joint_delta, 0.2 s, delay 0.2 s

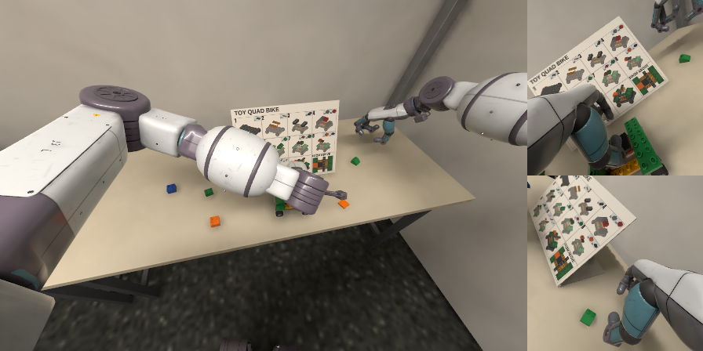R joints 121 54 -108 74 120 -45 -43, 860 -369 128, 1 -1 -100, 65 76 -1, 26, tips 24 26 133, 25 90 135, 9 54 92. L joints 110 22 -108 123 29 -97 116, 608 -62 73, 17 2 -98, -97 -16 -17, 22, tips 25 -29 132, 25 -88 135, 9 -54 93. Torso joints 419. Base. Head 6 51. Camera 217 9 606, 63 7 -77, 11 -99 0

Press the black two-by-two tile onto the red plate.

R497496501493503499496499t500500500m500500500 L492496485487487510507502t499501502i501500500m500500500 B500500500
